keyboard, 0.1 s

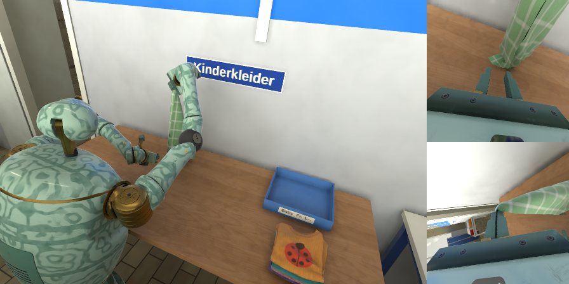R -174 383 1152, -40 55 73, 55 78 -28, 2. L -260 721 1041, 23 56 80, 96 -1 -27, 30. Base. Camera 1665, 3 51 86, 100 -6 0

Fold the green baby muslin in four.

R> a3 w1 x1 B 0 -4 0.0
